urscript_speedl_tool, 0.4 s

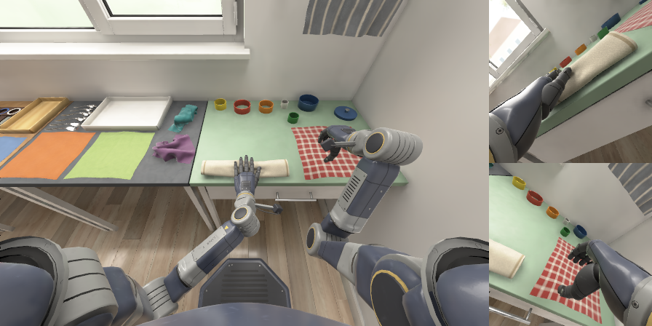R 274 416 375, 0 98 21, 0 -21 98, 60, tips 15 9 124, 21 84 126, 4 84 125, -13 85 122, -28 87 109. L 18 599 353, 0 87 50, 0 50 -87, 30, tips 56 -103 76, 26 -143 97, 4 -153 102, -18 -145 97, -40 -125 83. Base. Head 0 53. Camera 1379, 0 80 61, 100 0 0

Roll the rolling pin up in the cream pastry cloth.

speedl(in_tool([0.000, 0.000, 0.000, 0.00, 0.00, 0.00]), a=5) # right
rq_move(97) # right
set_thumb([0.000, 0.000, 0.000]) # right
set_index([0.000, 0.000, 0.000]) # right
set_middle([0.000, 0.000, 0.000]) # right
set_ring([0.000, 0.000, 0.000]) # right
set_little([0.000, 0.000, 0.000]) # right
speedl(in_tool([0.000, 0.002, -0.001, 0.00, 0.00, 0.00]), a=5) # left
rq_move(176) # left
set_thumb([0.000, 0.000, 0.000]) # left
set_index([0.000, 0.000, 0.000]) # left
set_middle([0.000, 0.000, 0.000]) # left
set_ring([0.000, 0.000, 0.000]) # left
set_little([0.000, 0.000, 0.000]) # left
set_base([0.000, 0.000, 0.000])
set_head([0.00, 0.00])
